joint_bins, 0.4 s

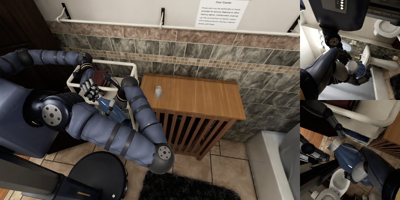R joints -42 67 34 140 100 -87 46, 207 -254 140, -70 46 -55, 68 19 -71, 28, tips 16 21 121, 17 67 122, 4 61 123, -12 69 121, -27 87 110. L joints 75 3 -90 87 -26 65 55, 265 -201 212, -41 -68 -61, 86 -7 -50, 50, tips 15 -14 124, 21 -80 126, 4 -79 125, -13 -80 122, -27 -82 109. Torso joints 831. Camera -136 -538 766, 60 12 -79, 17 -99 -2

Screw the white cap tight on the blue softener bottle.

125 114 131 125 131 128 119 34 127 128 129 129 129 129 128 128 128 128 126 128 127 127 128 128 128 128 128 128 128 128 132 128 128 128 128 128 128 128 128 128 128 128 128 128 128 128 128
